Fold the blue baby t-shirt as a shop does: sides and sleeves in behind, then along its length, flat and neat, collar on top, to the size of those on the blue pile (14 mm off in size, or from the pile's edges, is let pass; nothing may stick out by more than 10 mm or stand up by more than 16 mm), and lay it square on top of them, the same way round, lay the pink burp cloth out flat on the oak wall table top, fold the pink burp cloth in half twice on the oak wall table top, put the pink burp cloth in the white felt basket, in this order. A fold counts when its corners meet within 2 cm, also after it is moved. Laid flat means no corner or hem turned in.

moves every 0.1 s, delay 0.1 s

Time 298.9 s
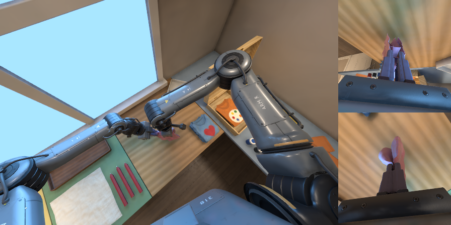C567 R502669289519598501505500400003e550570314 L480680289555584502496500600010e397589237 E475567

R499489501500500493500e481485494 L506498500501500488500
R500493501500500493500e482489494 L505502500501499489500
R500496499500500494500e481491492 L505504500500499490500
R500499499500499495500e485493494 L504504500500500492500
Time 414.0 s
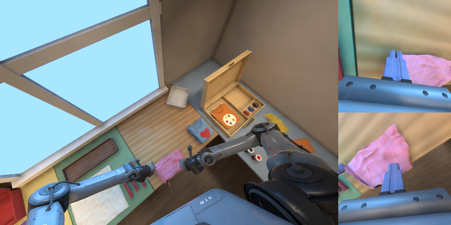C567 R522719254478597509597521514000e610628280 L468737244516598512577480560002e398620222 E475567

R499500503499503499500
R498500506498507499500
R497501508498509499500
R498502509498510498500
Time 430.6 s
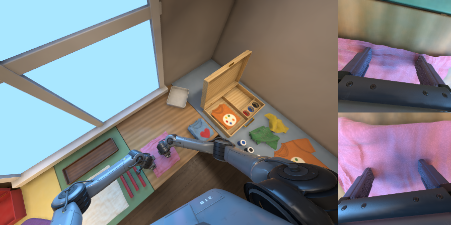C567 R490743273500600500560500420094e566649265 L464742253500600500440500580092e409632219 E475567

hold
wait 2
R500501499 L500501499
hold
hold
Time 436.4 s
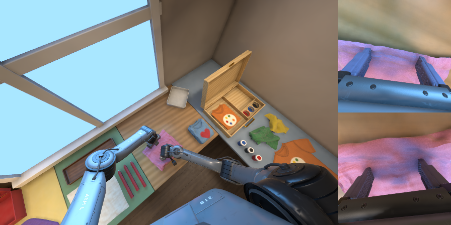C567 R495743268499600500434500425094e574653242 L470743289500600500566500575092e435621249 E475567

R511502486500503499500 L513502488500503500500
R512502485500503500500 L514502486499503500500
R513502484499503500500 L515502486499503499500
R513502483499503500500 L516502485499503499500
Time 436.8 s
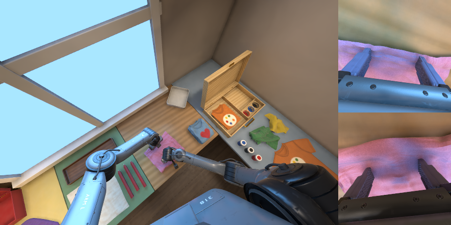C567 R498743263500600500430500429094e579653239 L475743286499600501570500571092e435622249 E475567

R513502482500503500500 L515502484499502500500
R514502483 L517502483500502500500
R515502482499502499500 L516502483500502500500
R514502482 L515502483
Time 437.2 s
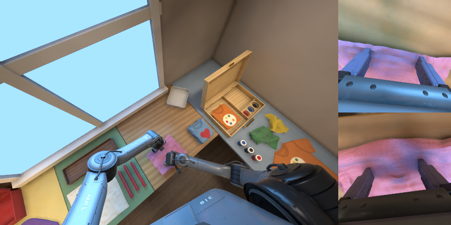C567 R503743256499600501427500431094e585652237 L481743280500600501573500569092e436623248 E475567

R514502482500501500500 L515503483499501499500
R514502483500501500500 L515502483499502499500
R514502484 L515502483
R513502484499501500500 L513502484
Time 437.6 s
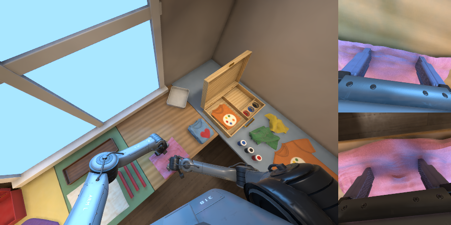C567 R509743249500600500425500433094e592650235 L488743273500600500575500566092e437625247 E475567

R512502486 L512502485499500500500
R511502487 L511502486
R510502488 L509502488
R508502490 L507502489
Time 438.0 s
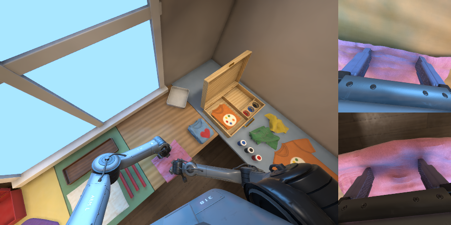C567 R513743244500600500425500434094e596649234 L492743269500600500575500566092e438626246 E475567

R505502493 L505502492
L503502495500501500500
hold
hold
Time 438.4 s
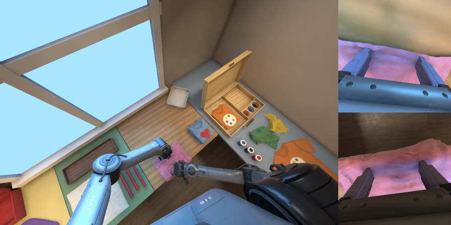C567 R515743243500600500425500434094e596649234 L493743267500600501576500566092e438626246 E475567

hold
hold
hold
hold
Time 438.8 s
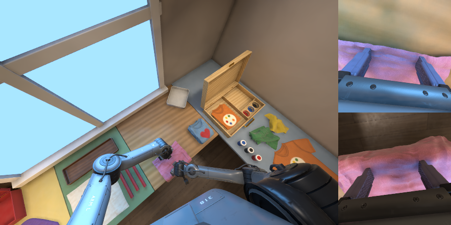C567 R515743243500600500425500434094e596649234 L493743267499600501576500565092e439626246 E475567

hold
hold
hold
hold
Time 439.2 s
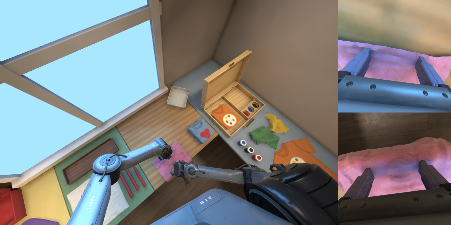C567 R515743243500600500425500434094e596649234 L493743267499600501576500565092e439626246 E475567

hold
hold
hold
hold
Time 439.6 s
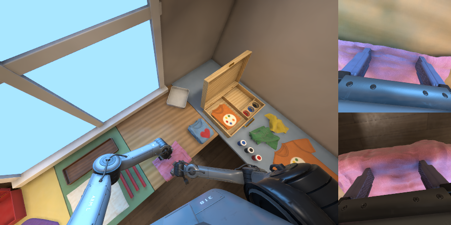C567 R515743243500600500425500434094e596649234 L493743267499600501576500565092e439626246 E475567

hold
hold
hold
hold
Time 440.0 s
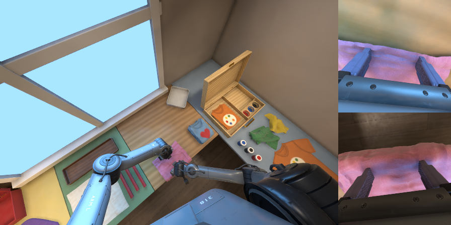C567 R515743243500600500425500434094e596649234 L493743267499600501576500565092e439626246 E475567

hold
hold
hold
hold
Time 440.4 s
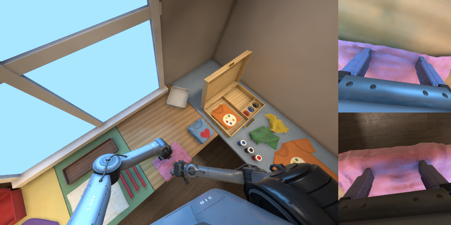C567 R515743243500600500425500434094e596649234 L493743267499600501576500565092e439626246 E475567

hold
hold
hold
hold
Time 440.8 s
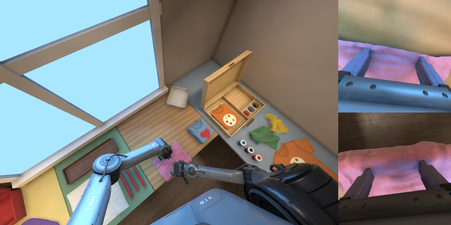C567 R515743243500600500425500434094e596649234 L493743267499600501576500565092e439626246 E475567

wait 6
R501502498 L501502497
L500502498
R500502499 L499502499
R499502500 L499502500
R498502501500500500500 L498501501
R498502502 L497501502
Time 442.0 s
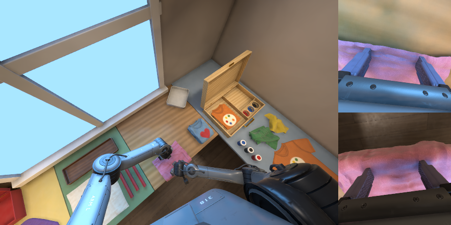C567 R515743243500600500425500434094e596649234 L493743267500600500576500565092e438626246 E475567

R497502504 L495501504
R496502505 L494501505
R495501506 L494501505
R495501506 L494501505
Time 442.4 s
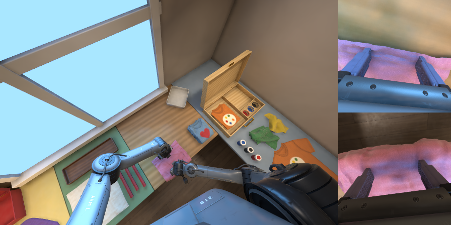C567 R514743244500600500425500434094e595649234 L492743269500600500576500565092e438626246 E475567

R496502505 L494501505
R496502506500500500500 L494501506
R495502507 L493502507
R494501508 L493502507
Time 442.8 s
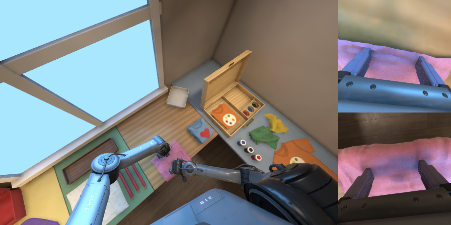C567 R512743245500600500425500434094e593650234 L491743271500600500576500565092e438625247 E475567

R494501508 L492501507500499500500
R494502508 L492501508
R493501508 L492501508
R493501509 L492501508
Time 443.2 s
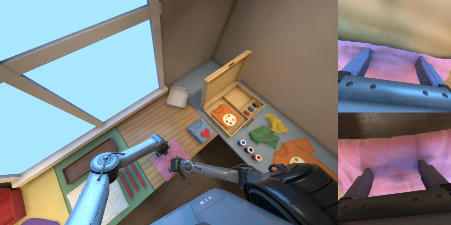C567 R510743249500600500425500434094e591650234 L488743274500600500575500566092e437624247 E475567

R493501509 L492501508
R493501509 L492501509
R493501509 L492502509
R493501509 L491502509
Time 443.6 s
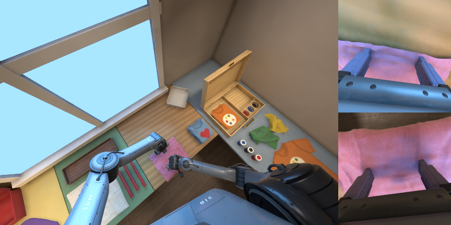C567 R507743252500600500425500434094e588651235 L485743277500600500575500566092e437624248 E475567

R492501509 L491501509
R492501509 L491501509
R492501510 L491501509
R493501510 L491501509
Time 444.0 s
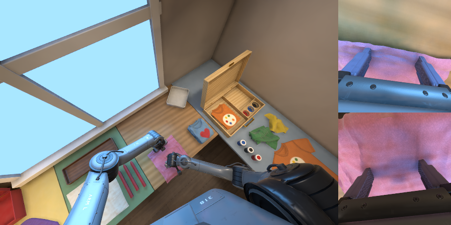C567 R504743256500600500425500434094e584652236 L482743281500600500575500566092e437623249 E475567

R492501510 L491501510
R492501510 L491501510
R492501511 L491501510
R491501511 L491501510
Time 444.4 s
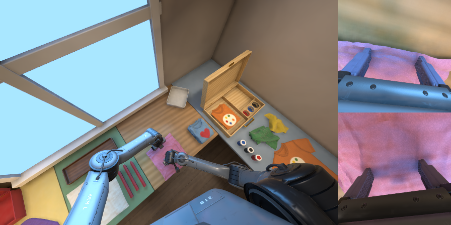C567 R502743259500600500425500434094e582652236 L479743285500600500575500566092e437622249 E475567

R491501510 L491501510
R492501510 L491501510
R492501510 L491502509
R492501510 L491502509
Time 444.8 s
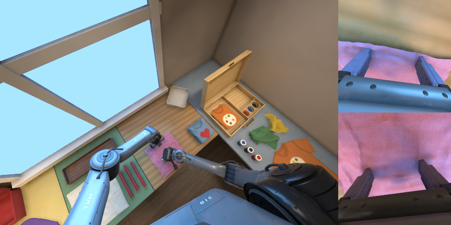C567 R498743264500600500425500434094e577653238 L476743289500600500575500566092e439622250 E475567

R492501510 L491501509
R493501509 L491502509
R493501508 L493502508
R494501508 L493501507
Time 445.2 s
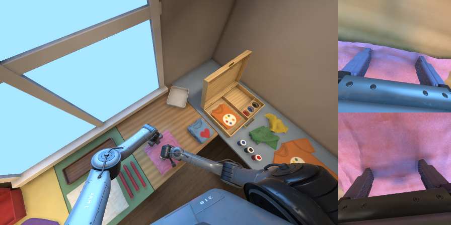C567 R495743267500600500425500434094e573653239 L473743293500600500575500566092e440621251 E475567

R494502507 L493501506
R495502506 L494502505
L496501503
hold
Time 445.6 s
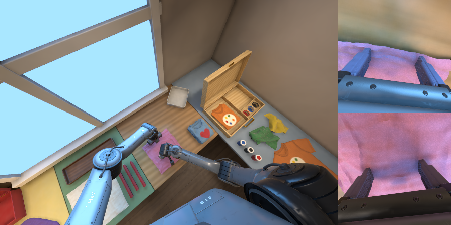C567 R493743270500600500425500434094e571653240 L471743295500600500575500566092e441621251 E475567

hold
hold
hold
R499499501 L499499499
R500497501 L499496499
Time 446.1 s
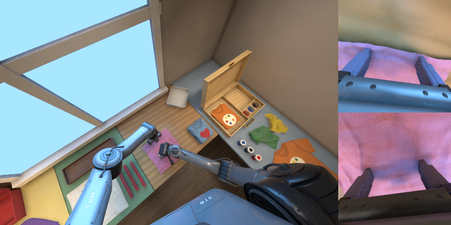C567 R493743270500600500425500434094e571654240 L471743295500600500575500566092e441621251 E475567

R500495500 L500495499
R501493499 L501494499
R501493499 L501494499
R500494500500499500500 L500493499500499500500
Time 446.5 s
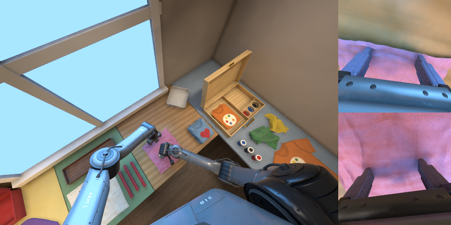C567 R493741270500600500425500434094e572653240 L471741295500600500575500566092e438620251 E475567

R500494500 L499493500
R501493500500499500500 L499493500500499500500
R501493500500499500500 L500494499500498500500
R501494500500498500500 L500495498
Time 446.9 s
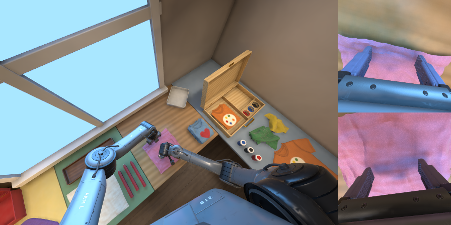C567 R494737270500600500426500433094e574653239 L471737295500600500574500567092e435618252 E475567

R501495500500498500500 L499495498500498500500
R502495500500498500496 L499495499500497500500
R504495500500496500500 L499494498500496500500
R505495501500493500493 L498494497500494500495
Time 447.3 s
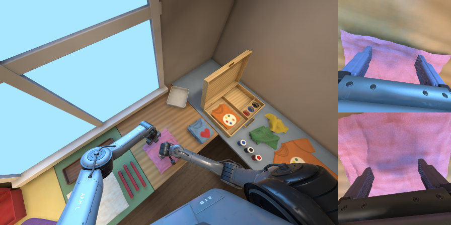C567 R494735270500600500428500431094e574653238 L470735294500600500572500569092e433617252 E475567

R506496501500491500500 L497495495499492500500
R507495502500490500491 L496495494499490500493
R508495502500488500500 L496495493500487500500
R509495503500486500497 L495496491500486500497
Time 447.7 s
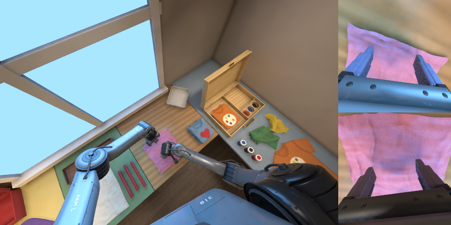C567 R497733270500600500437500422085e577653238 L469733292500600500563500578085e429617250 E475567

R509495504500484500500 L495496489500485500500
R510496505500484500497 L496496488500484500497
R509496505500483500500 L496496487500483500500
R509497506500483500500 L496497487500482500500
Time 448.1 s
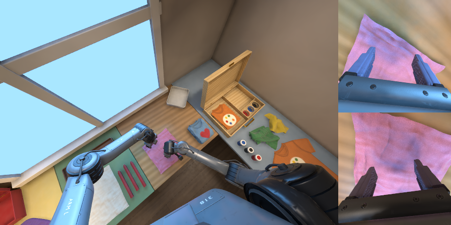C567 R501730272499600500460500408079e581653238 L467730287500600500540500592079e421619245 E475567

R509498507500483500500 L496498487500483500500
R508498508500483499495 L497498487500483500495
R506498508500484499500 L498498487500484500500
R505499508500485500497 L498499487500486500497
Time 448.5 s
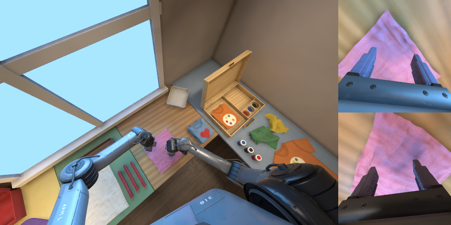C567 R505729275500600500486500401074e582652240 L465729281500600500514500599074e416621240 E475567

R505500507499486500500 L499500487500486500500e493503492
R504500507499487500500 L500500488500487500500
R502500507500488500500 L500500489500488500500
R503500508501488500495 L501501488500487500495
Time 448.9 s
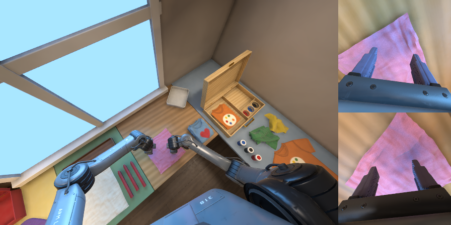C567 R507729279500600500507500400071e581652242 L465729276500600500494500600071e413623236 E475567

R503500507500488500500 L502501488500487500500
R502500507500488500500 L502500489500488500500
R501500507500488500500 L501500488500489500500
R501501507500488500500 L502501489500489500500
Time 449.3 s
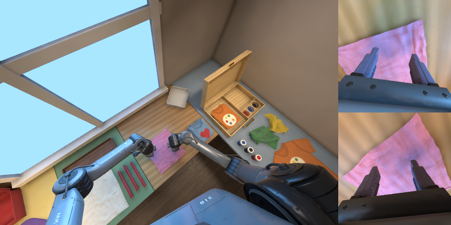C567 R508729282500600500525500403066e581652245 L466729271500600500474500597066e411625231 E475567

R500501507500489500500 L503501489500489500500
R500501507500490500500 L504501490500489500500
R499501506500490500500 L503501491500490500500
R499501506500490500500 L503501490500490500500
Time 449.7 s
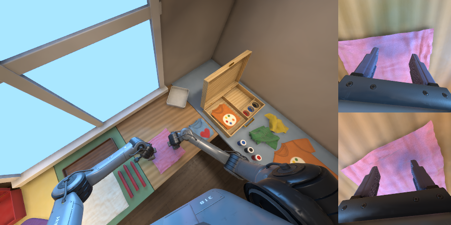C567 R508729284500600500539500408066e581652248 L467729267500600500460500592066e411627228 E475567

R499501506500490500500 L503501491500490500500
R499501505500491500500 L504502492500491500500
R499501505500492500500 L504501492500492499500
R499501505500492500500 L504501492500492500500
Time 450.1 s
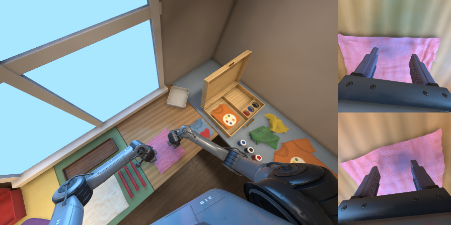C567 R508730287500600500554500416066e580651254 L468730262500600500446500584066e410630224 E475567

R498501505500492500500 L503502493500492500500
R498502504500493500500 L504501495500494500500
R499501502 L501501497500496500500
R500500501
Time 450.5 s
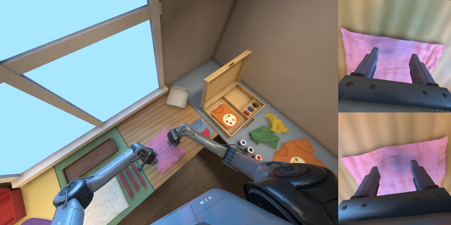C567 R507731289500600500563500422066e579651256 L470730260500600500438500578066e411631222 E475567

L500500499
hold
hold
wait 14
R500503501 L500503501
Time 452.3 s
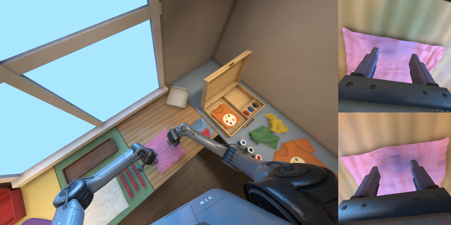C567 R507731289500600500563500422066e579650257 L470730259500600500437500577066e411631222 E475567

R500506502 L500506502
R500509504500499500500 L500509502
R500512504 L500512503
R500514503 L500514502
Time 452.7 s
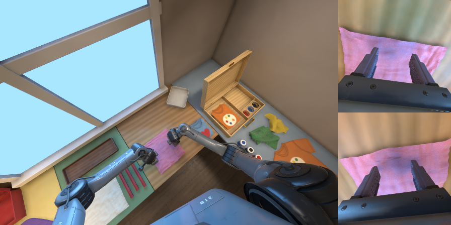C567 R507734290500600500564500423066e579650259 L470734260500600500437500577066e412632222 E475567

R500514503 L501515502500499500500e506502504
R500514501500499500500 L500514501
R500513501 L499512501
R500510500 L500510499
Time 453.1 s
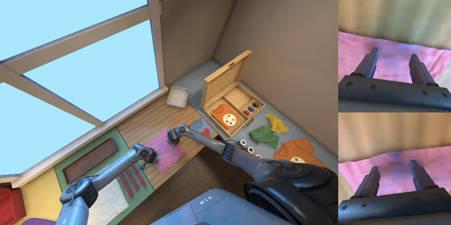C567 R507740291500600500564500423066e578649262 L470740261500600500436500577066e415633223 E475567

R501507499 L501507499
R500504500 L501504500
hold
R500500500500500500497 L500500500500500500497
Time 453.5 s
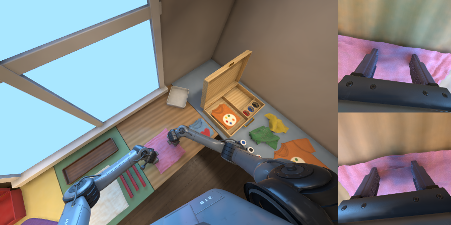C567 R507743291500600500564500423066e578649263 L470743261500600500436500577066e416634223 E475567

R500500500500500500496 L500500500500500500508
R500500500500500500508
hold
hold
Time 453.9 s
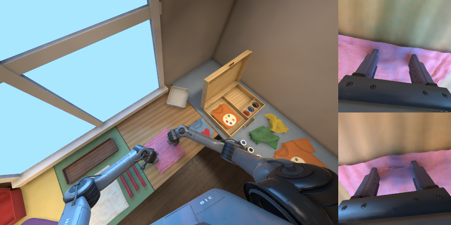C567 R507743291500600500564500423065e578649263 L470743261500600500436500577063e416634223 E475567

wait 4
R500501500
L500501500
R500502500 L499502500
L500502500
hold
hold
R500502500500500500496 L500502500500500500496
hold
R500502500500500500496 L500502500500500500496
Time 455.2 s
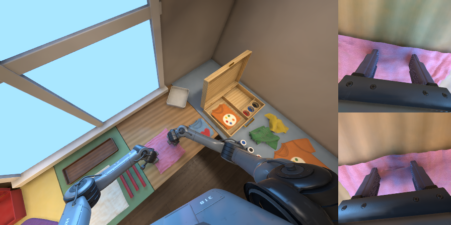C567 R507743291500600500564500423064e578649263 L470743261500600500436500577064e416634223 E475567

hold
R501502499500500500497 L499502500500500500497
hold
R501502499499500500497 L500502499500500500497
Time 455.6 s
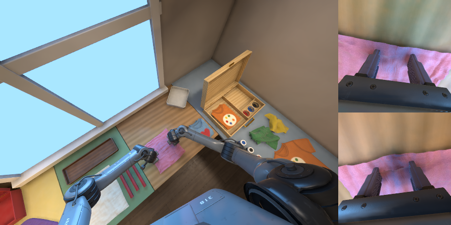C567 R507743291500600500564500423057e578649263 L470743261500600500436500577057e416634223 E475567

hold
L500502499
hold
R501502499500500500496 L500502499500500500496
R501503499 L500503499
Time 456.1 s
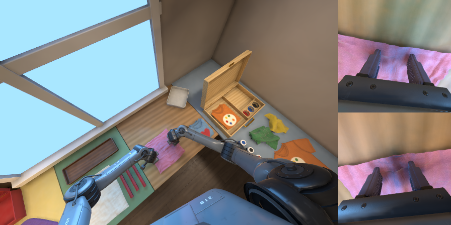C567 R507743291500600500564500423054e578649263 L470743261500600500436500577055e416634223 E475567

R501503499500500500497 L500503499500500500497
hold
R501503499500500500497 L500502499500500500497
R501502499
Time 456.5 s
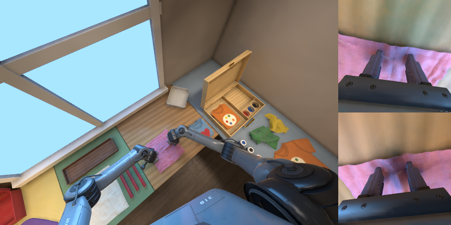C567 R507743291500600500564500423048e578649263 L470743261500600500436500577048e416634223 E475567

hold
hold
R501503499500500500495 L500503499500500500495
hold
hold
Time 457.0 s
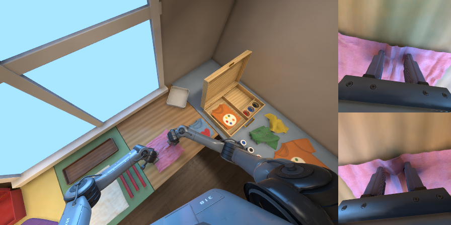C567 R507743291500600500564500423041e578649263 L470743261500600500436500577041e416634223 E475567

R501502499 L499502499
R501502499500500500495 L499502499500500500495
hold
R501503500 L500503499
hold
R501503500500501500495 L500503499500500500495
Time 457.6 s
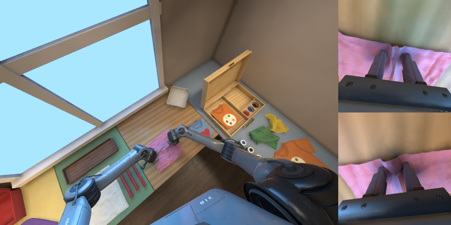C567 R507743291500600500564500424036e578649263 L470743261500600500436500577037e416634223 E475567

R501502500
hold
L499502499
R501503499500500500495 L499502499500500500495
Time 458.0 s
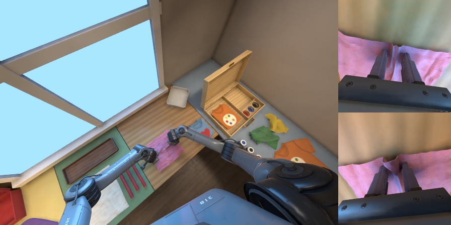C567 R507743291500600500564500423032e578649263 L470743261500600500436500577032e416634223 E475567

hold
R501502499 L500503499
hold
R501502499499500500496 L500503499500499500495
R501503499
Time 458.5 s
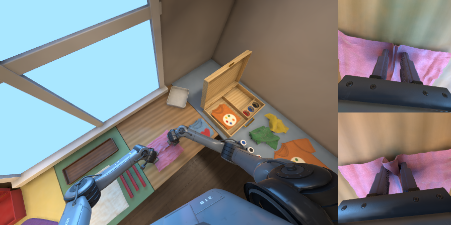C567 R507743291500600500564500423023e578649263 L470743261500600500436500577023e416634223 E475567

R501503499500500500497
R501502499
R501502499500500500497 L500502498500500500495
hold
